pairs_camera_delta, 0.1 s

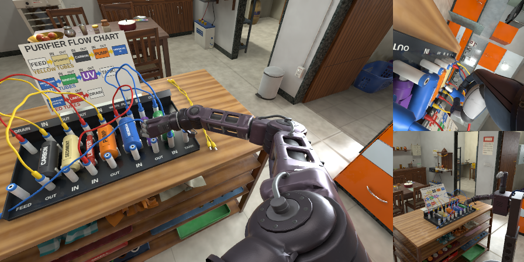R -185 -14 656, -74 -18 65, -63 54 -56, 3, tips 14 28 90, 15 48 92, 6 38 53, -9 36 47, -18 35 43. Base. Head -41 46. Camera 608, 0 -70 -72

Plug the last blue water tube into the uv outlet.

position x=+3 y=+10 z=+17 rotation rx=-0.5 ry=+0.3 rz=+0.8 grip=-3 thumb thumb_x=+3 thumb_y=+20 thumb_z=-12 index index_x=+4 index_y=-20 index_z=-14 middle middle_x=+0 middle_y=+0 middle_z=+0 ring ring_x=+0 ring_y=+0 ring_z=+0 little little_x=+0 little_y=+0 little_z=+0 | base forward=+0 left=+0 turn_left=+0.0 | head pan=+0.1 tilt=+0.0
